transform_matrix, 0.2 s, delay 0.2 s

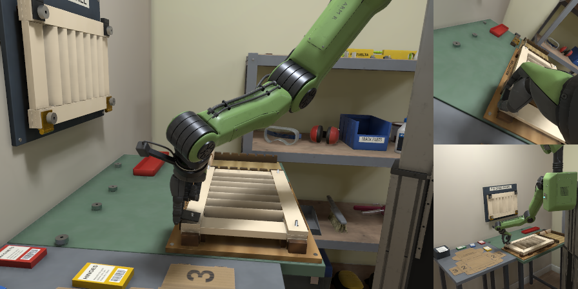R 344 -489 55, 5 -10 -99, -87 -50 1, 18, tips 16 24 125, 15 69 125, 7 44 63, -10 43 55. Base. Camera 853 -73 364, -82 -52 -23, -55 84 4
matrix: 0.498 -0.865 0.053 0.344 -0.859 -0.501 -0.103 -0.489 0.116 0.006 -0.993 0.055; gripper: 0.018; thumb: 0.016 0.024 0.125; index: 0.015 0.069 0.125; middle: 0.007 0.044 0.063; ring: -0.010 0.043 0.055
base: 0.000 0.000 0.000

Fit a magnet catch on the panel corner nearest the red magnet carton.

matrix: 0.498 -0.865 0.058 0.349 -0.860 -0.501 -0.097 -0.486 0.113 -0.002 -0.994 0.055; gripper: 0.003; thumb: 0.016 0.042 0.120; index: 0.018 0.052 0.120
base: 0.000 0.000 -0.001
